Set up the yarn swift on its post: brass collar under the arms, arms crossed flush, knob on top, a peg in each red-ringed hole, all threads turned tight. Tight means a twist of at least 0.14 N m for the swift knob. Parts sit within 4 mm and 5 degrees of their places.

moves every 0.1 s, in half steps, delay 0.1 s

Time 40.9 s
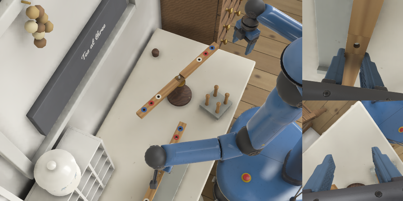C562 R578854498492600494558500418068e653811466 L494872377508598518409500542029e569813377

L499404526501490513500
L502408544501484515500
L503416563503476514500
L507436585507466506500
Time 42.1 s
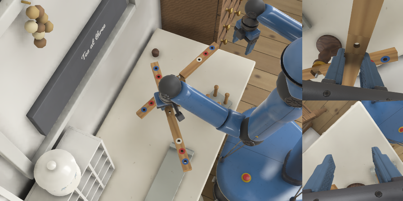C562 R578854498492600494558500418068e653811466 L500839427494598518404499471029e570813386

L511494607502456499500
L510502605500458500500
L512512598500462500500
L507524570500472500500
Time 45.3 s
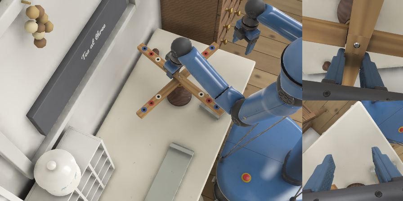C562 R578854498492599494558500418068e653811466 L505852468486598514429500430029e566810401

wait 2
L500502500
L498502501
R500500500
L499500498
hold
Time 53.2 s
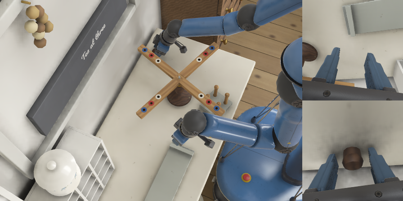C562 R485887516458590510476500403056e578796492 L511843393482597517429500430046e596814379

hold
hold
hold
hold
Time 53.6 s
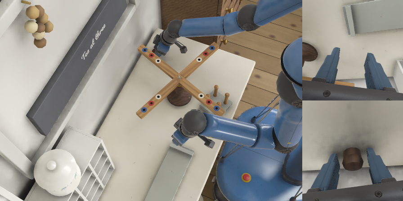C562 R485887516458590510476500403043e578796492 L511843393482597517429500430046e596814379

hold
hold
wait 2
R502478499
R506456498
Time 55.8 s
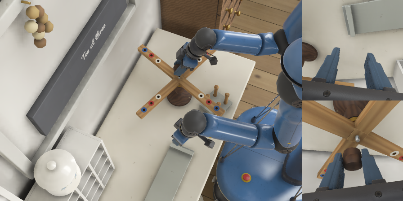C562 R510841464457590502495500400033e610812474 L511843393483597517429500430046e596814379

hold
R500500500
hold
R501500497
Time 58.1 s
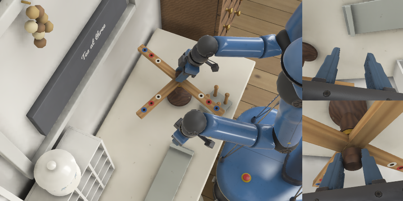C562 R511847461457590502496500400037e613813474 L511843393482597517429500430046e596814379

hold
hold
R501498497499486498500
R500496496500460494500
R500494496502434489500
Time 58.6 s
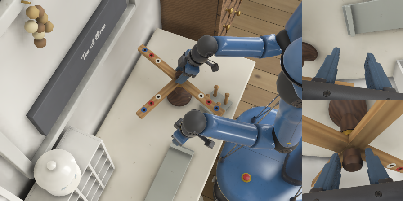C562 R511848461457590500500500400045e613813474 L511843393482597517429500430046e596814379

R502494493505410485500
R504494494509396484500
R505494496511390485500
R506496498515388488500
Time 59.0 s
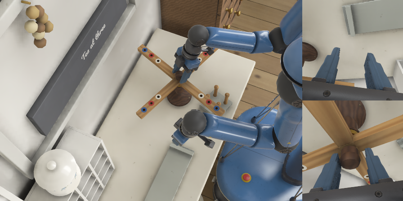C562 R512846460473595481559501420045e605811476 L511843393482597517429500430046e596814379

R506498500518388491500
R505500502519388495500
R501502504521386499500
R500504504520388503500
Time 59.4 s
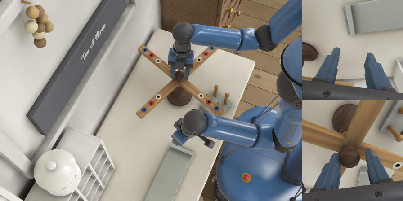C562 R513846460498598482600500492045e592806475 L511843393482597517429500430046e596814379

R498506505518388508500
R496508506514396510500
R495508504512416508500
R496504501507444508477
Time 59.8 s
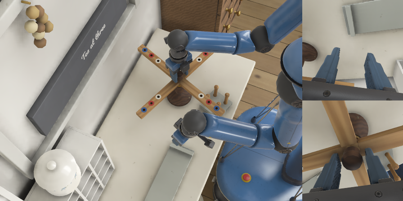C562 R512848461503600497573500568045e588804472 L511843393483597517429500430046e596814379

R498502501502474506500
hold
hold
hold
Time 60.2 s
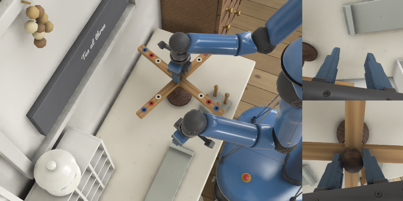C562 R512848461500600500553500585035e590805472 L511843393482597517429500430046e596814379

hold
R500500500500512500500
R500500500500538500500
R499500498500566500500
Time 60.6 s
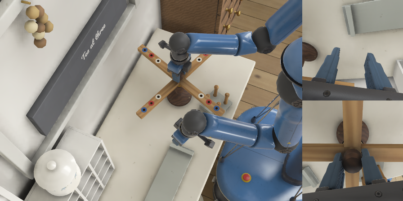C562 R512848461500600500559500580033e590805472 L511843393482597517429500430046e596814379

R499500498500592500500
R499500498500608500500
R499500498500612500500
R499500498500614500500
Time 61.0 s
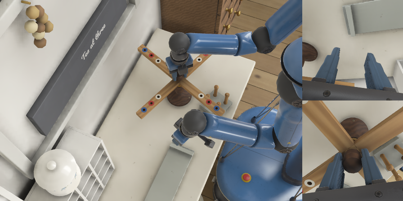C562 R512848461500600500598500522033e590804472 L511843393482597517429500430046e596814379

R499500498500614500500
R499500498500614500500
R499500498500614500500
R499500498500614500500
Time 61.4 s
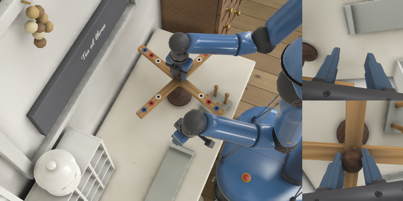C562 R512848461500600500580500440033e590804472 L511843393482597517429500430046e596814379

R499500498501614502500
R499500498501614502500
R499500498500614500500
R499500498501614502500
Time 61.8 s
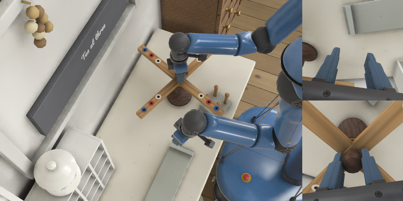C562 R512848461500600500506500400033e590804472 L511843393482597517429500430046e596814379

R499500498501614502500
R499500498500614500500
R500500500500612500500
R500500500500614500500
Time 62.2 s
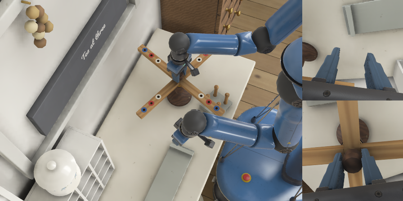C562 R512848461500600500428500431033e590804472 L511843393482597517429500430046e596814379

R500500500500614500500
R500500500500614500500
R500500500500614500500
R500500500500614500500
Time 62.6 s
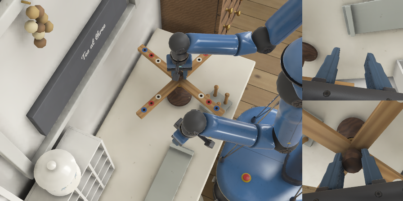C562 R512848461500600500400500510033e590804472 L511843393482597517429500430046e596814379

R500500500500614500500
R500500500500604500500
R500500500500584500500
R500500500500556500500
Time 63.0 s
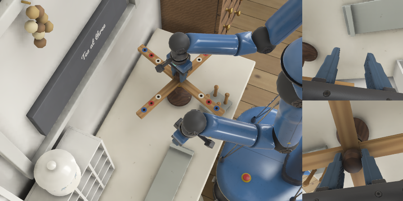C562 R512849461500600500432500574033e590804472 L511843393482597517429500430046e596814379

R500500500500526500500
hold
hold
R500500500500500500512
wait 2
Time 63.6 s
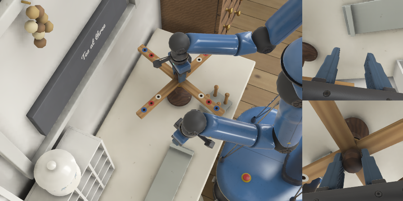C562 R512849461500600500453500589033e590804472 L511843393482597517429500430046e596814379

hold
hold
hold
R500498500500498500500
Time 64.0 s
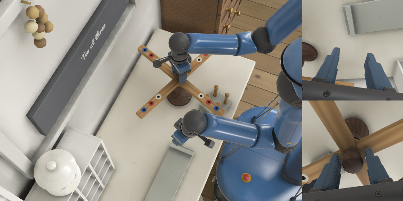C562 R512849461500600500453500588045e590804472 L511843393483597517429500430046e596814379

R500498500500476500500
R500500500500450500500
R502500499500420500500
R502500499500398500500
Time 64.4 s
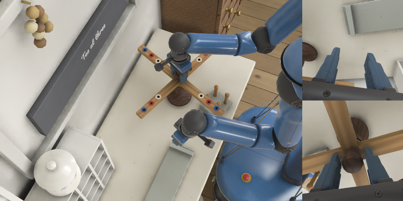C562 R512849461500600500432500573045e590804472 L511843393482597517429500430046e596814379

R500500500500388500500
R500500500500386500500
R500498500500386500500
R500500500500386500500
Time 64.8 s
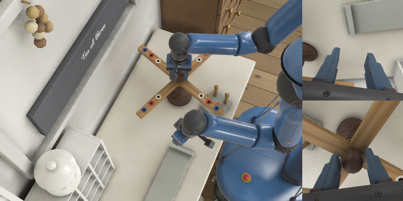C562 R512849461500600500400500497045e590804472 L511843393482597517429500430046e596814379

R500500500500386500500
R500500500500388500500
R500498500500386500500
R500500500500386500500
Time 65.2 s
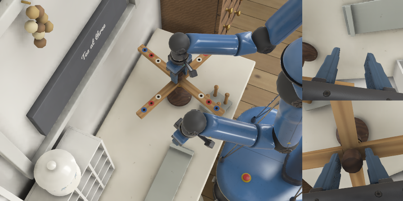C562 R512849461500600500437500422045e590804472 L511843393482597517429500430046e596814379

R500500500500386500500
R500500500500386500500
R500498500500386500500
R500498500502388499500
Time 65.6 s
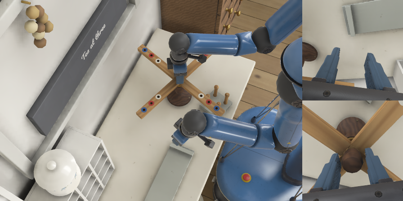C562 R512849461500600500518500402045e590804472 L511843393482597517429500430046e596814379

R502500499502386499500
R502500499500386500500
R500500500500386500500
R500500500500386500500
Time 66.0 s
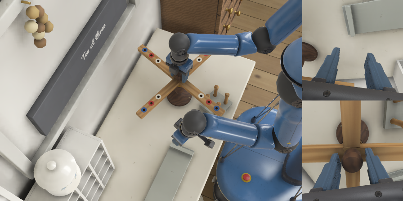C562 R512849461500600500587500450045e590804472 L511843393482597517429500430046e596814379

R500500500500386500500
R501498502500386500500
R501498502500386500500
R500500500500388500500
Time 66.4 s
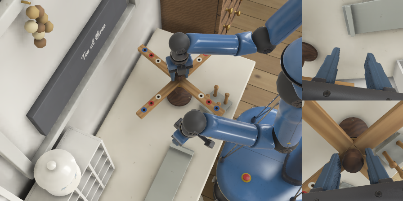C562 R512848461500600500594500534045e590804472 L511843393482597517429500430046e596814379

R500500500500406500500
R500500500500430500477
R500500500500460500500
R500500500500486500500
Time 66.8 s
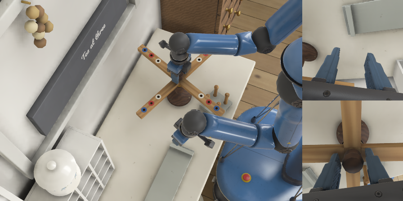C562 R512849461500600500556500583045e590804472 L511843393482597517429500430046e596814379

hold
hold
hold
R501498497500502500500
R501498497500524500500
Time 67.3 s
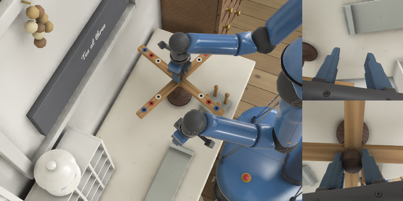C562 R512849461500600500554500584033e590804472 L511843393482597517429500430046e596814379

R501498497500552500500
R502498499500580500500
R499498498500602500500
R499498498500612500500
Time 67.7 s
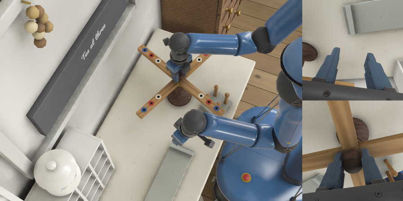C562 R512849461500600500580500560033e590805472 L511843393483597517429500430046e596814379

R499498498500612500500
R499498498500614500500
R499498498500614500500
R499498498500614500500
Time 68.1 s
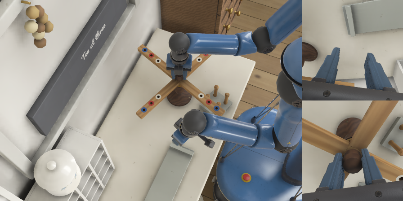C562 R512849462500600500598500479033e590804472 L511843393482597517429500430046e596814379

R499498498500614500500
R499498498500614500500
R499498498500614500500
R499498498500614500500
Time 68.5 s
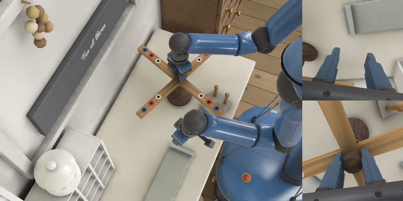C562 R512849461500600500547500412033e590805472 L511843393482597517429500430046e596814379

R499498498500614500500
R497500499500614500500
R497500499500614500500
R497500499501614502500
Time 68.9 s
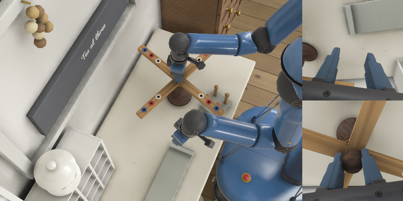C562 R512849461500600500464500407033e590804472 L511843393482597517429500430046e596814379

R498500501501614502500
R498500501500614500500
R500500500500614500500
R500500500500614500500
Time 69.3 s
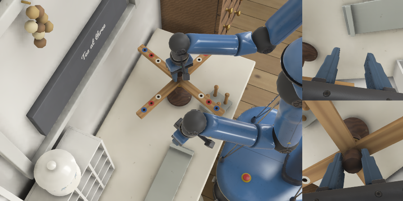C562 R512849461500600500406500467033e590804472 L511843393482597517429500430046e596814379

R500500500500614500500
R500500500500614500500
R500500500500612500500
R500500500500596500500
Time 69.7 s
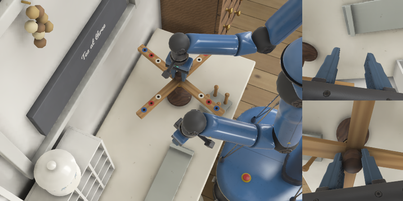C562 R512849461500600500414500551033e590804472 L511843393482597517429500430046e596814379

R500498500500572500500
R500498500500540500500
R500498500500514500500
hold
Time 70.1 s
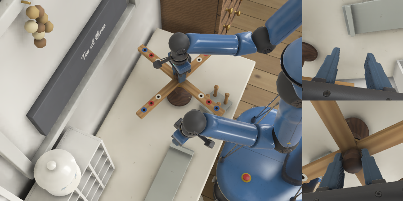C562 R512849461500600500453500588033e590804472 L511843393483597517429500430046e596814379

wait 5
R502498499500500500512
hold
hold
R500498500
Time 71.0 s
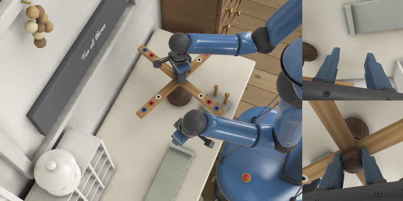C562 R512849461500600500454500589042e590804472 L511843393483597517429500430046e596814379

R500498500500488500500
R500500500500464500500
R500500500500434500500
R500500500500408500500
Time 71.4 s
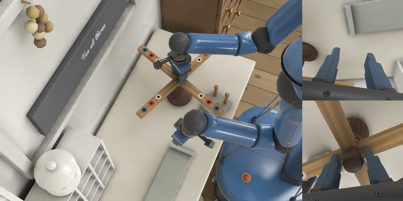C562 R512848461500600500447500585045e590804472 L511843393482597517429500430046e596814379

R500500500500392500500
R502500499500388500500
R502500499500386500500
R500500500500386500500
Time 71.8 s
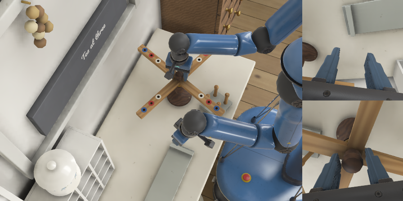C562 R512849461500600500402500519045e590804472 L511843393482597517429500430046e596814379

R500498500500386500500
R500498500500386500500
R500500500500386500500
R501500502500386500500
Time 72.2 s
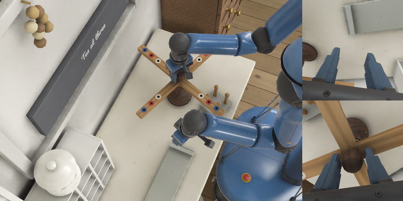C562 R512848461500600500422500438045e590804472 L511843393482597517429500430046e596814379

R501500502500388500500
R500500500500386500500
R500500500502386499500
R500498500502386499500
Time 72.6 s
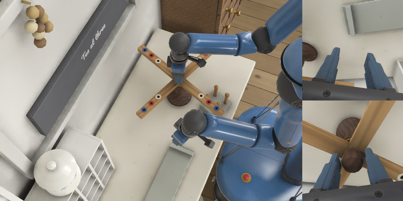C562 R512849461500600500497500400045e590805472 L511843393482597517429500430046e596814379

R502498499500386500500
R500500500500386500500
R500500500500386500500
R500498500500386500500
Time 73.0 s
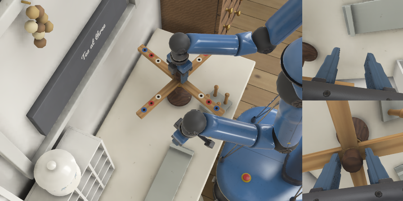C562 R512849461500600500574500433045e590805472 L511843393482597517429500430046e596814379

R500500500500386500500
R500500500500386500500
R500500500500388500500
R500498500500386500500
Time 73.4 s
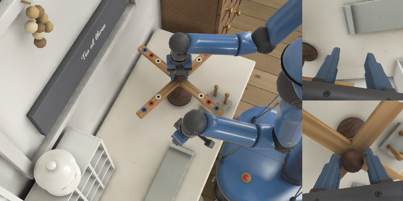C562 R512849461500600500599500513045e590805472 L511843393482597517429500430046e596814379

R500500500500396500500
R500500500500416500500
R502500499500444500477
R502498499500474500500
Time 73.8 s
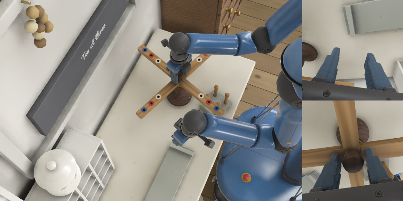C562 R512849461500600500563500578045e590804472 L511843393482597517429500430046e596814379

hold
R500500500
hold
hold
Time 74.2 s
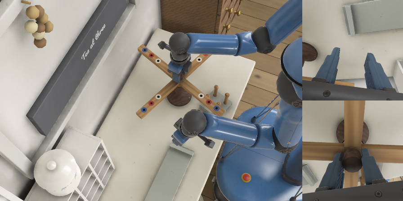C562 R512849461500600500553500585034e590804472 L511843393482597517429500430046e596814379

R500500500500512500500
R500500500500536500500
R500500500500566500500
R500500500500592500500
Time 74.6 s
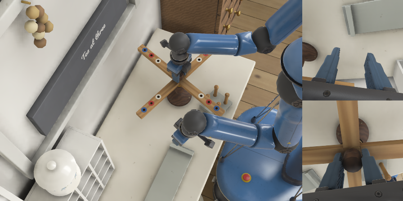C562 R512849461500600500568500573034e590804472 L511843393482597517429500430046e596814379

R500500500500608500500
R500500500500614500500
R500500500500614500500
R500500500500614500500
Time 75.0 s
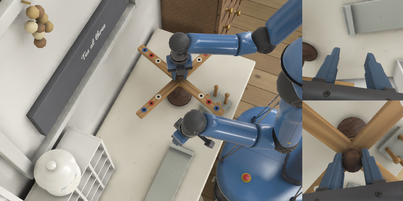C562 R512849461500600500600500500034e590805472 L511843393482597517429500430046e596814379

R500500500500614500500
R500500500500614500500
R500500500500614500500
R500500500500614500500
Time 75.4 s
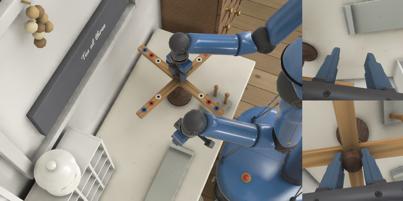C562 R512849461500600500565500424034e590805472 L511843393482597517429500430046e596814379

R500500500500614500500
R500500500500614500500
R502500499500614500500
R502500499500614500500
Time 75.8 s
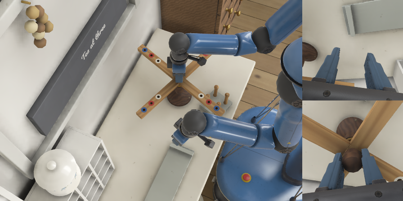C562 R512849461500600500484500401034e590804472 L511843393482597517429500430046e596814379

R502500499500614500500
R501500497500614500500
R501500497500614500500
R501500497500614500500
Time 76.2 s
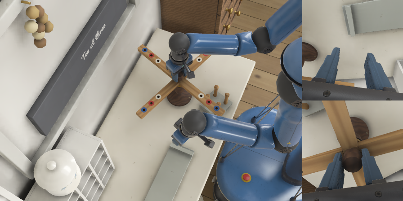C562 R512849461500600500415500448034e590805472 L511843393482597517429500430046e596814379

R499500498500614500500
R499500498500614500500
R499500498500614500500
R499500498500614500500
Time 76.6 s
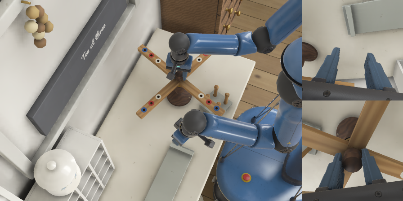C562 R512849461500600500405500531034e590804472 L511843393482597517429500430046e596814379

R499500498500604500500
R499500498500584500500
R499500498500556500500
R499500498500526500500
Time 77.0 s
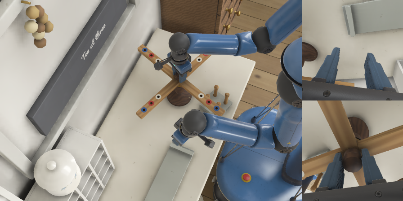C562 R512849461500600500448500585034e590804472 L511843393482597517429500430046e596814379

hold
hold
R499500498500498500511
hold
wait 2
